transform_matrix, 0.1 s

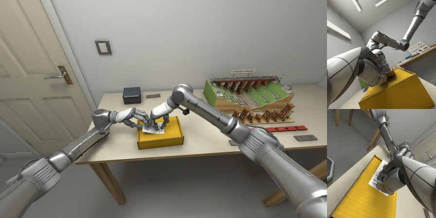R 613 7 935, 0 2 -100, -11 99 2, 8, tips 17 39 133, 25 62 134, 6 64 134, -11 65 131. L 615 82 954, -11 -82 -57, -5 58 -82, 15, tips 16 -35 134, 25 -66 135, 7 -66 134, -11 -67 131. Base. Camera 139 -2 1480, 75 -2 -66, -2 -100 0
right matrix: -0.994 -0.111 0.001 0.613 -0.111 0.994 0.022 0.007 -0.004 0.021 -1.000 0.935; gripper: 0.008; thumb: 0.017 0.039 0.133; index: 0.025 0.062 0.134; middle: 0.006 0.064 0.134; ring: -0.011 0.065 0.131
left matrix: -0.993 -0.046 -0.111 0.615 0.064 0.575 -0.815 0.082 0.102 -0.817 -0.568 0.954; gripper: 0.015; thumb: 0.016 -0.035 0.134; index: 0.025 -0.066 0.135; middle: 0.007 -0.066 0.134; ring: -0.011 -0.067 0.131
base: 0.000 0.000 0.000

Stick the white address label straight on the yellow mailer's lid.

right matrix: -0.994 -0.111 -0.002 0.613 -0.111 0.994 0.022 0.007 -0.001 0.022 -1.000 0.929; gripper: 0.000; thumb: 0.017 0.051 0.130; index: 0.024 0.057 0.133; middle: 0.006 0.063 0.134
left matrix: -0.993 -0.047 -0.112 0.616 0.065 0.576 -0.815 0.082 0.103 -0.816 -0.569 0.953; gripper: 0.016; thumb: 0.016 -0.035 0.133; index: 0.025 -0.066 0.136; middle: 0.007 -0.067 0.135; ring: -0.011 -0.066 0.132
